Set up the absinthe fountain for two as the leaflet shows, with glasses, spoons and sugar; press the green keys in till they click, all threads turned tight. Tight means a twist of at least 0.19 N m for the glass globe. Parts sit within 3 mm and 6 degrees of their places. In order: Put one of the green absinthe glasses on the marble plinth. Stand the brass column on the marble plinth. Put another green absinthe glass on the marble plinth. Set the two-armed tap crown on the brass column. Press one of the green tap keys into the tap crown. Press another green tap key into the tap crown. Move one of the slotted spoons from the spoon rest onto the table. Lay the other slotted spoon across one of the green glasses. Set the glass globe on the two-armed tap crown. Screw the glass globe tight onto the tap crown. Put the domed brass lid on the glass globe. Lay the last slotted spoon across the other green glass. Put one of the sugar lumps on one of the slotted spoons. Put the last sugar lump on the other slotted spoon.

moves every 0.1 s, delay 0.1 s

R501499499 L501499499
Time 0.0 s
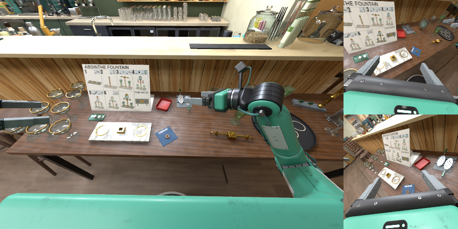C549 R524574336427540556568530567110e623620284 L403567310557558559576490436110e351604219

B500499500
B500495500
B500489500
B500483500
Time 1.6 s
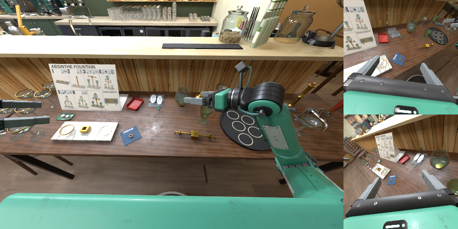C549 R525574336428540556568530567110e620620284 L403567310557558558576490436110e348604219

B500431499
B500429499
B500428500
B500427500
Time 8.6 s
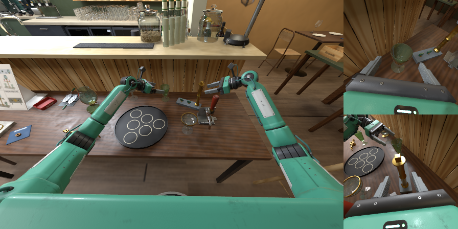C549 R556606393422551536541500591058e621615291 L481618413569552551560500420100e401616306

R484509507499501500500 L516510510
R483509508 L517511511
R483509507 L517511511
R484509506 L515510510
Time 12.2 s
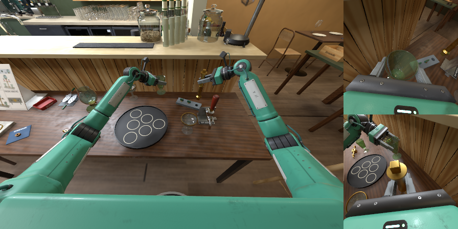C549 R542592396423552537543500590021e614610300 L486605417569551551560500420070e407610312

R492451482 L477459487
R492452482500501500500 L478460486
R492452482 L478460486
R492454482 L478461487
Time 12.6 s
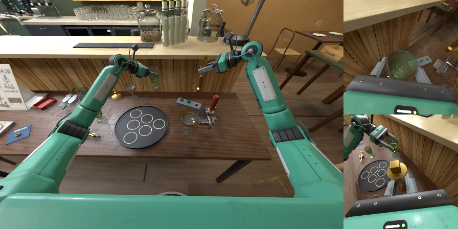C549 R539571388423552537544501590021e616602304 L476588412569551551560500420070e398604312

R494460484501501500500 L481466489
R495469488e495488509 L486474491
R498483493500500500500 L492485495
R499494497
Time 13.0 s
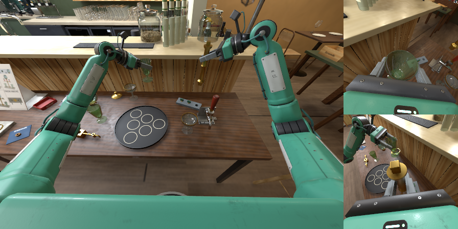C549 R536556383424552538545500589021e616594308 L469575408569551551560500420070e392598312

hold
L501499498
R500498498
hold
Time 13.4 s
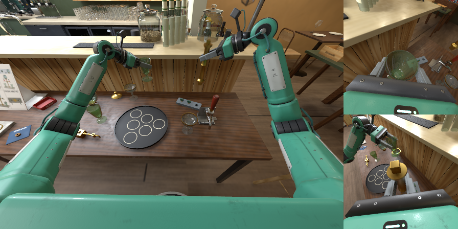C549 R536556382423552538545500590021e615594308 L468575408569551551560500420070e391597312

R500498498
L500499498
hold
hold
hold
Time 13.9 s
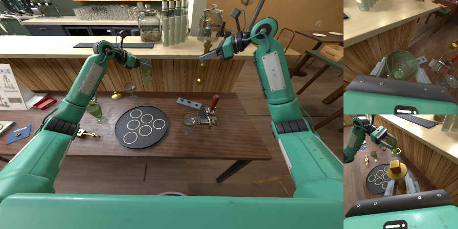C549 R536556382423552538545500590021e616594308 L468575407569551551560500420070e391598312

B500501500
B500505502
B501512505
B502519507
B502525509
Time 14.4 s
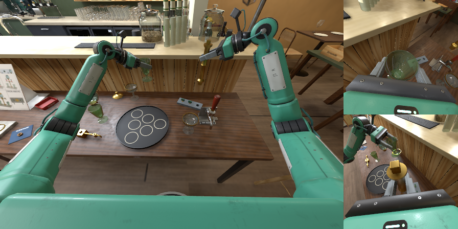C549 R536556382423552538545500590021e614594309 L468575408569552551560500420070e390598312

B502530511
B502536513
B503542515
B503547517
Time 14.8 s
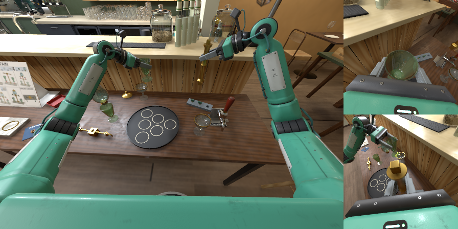C549 R536556382423552538545500590021e615594308 L468575407569552551560500420070e391598312

B503552519
B503556521
B504560522
B504562523
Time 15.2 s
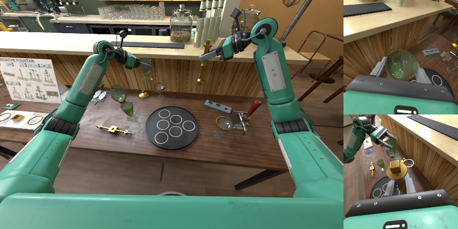C549 R536556382423552538545500590021e615594308 L468575407569552551560500420070e390598312

B504566525
B504567525
B504570526
L500498498 B504572526
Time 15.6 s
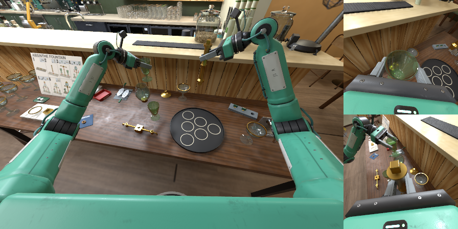C549 R536556382423552538545500590021e615594308 L468575407569551551560500420070e391597312

B504573527
B504573527
B504572527
B504572526
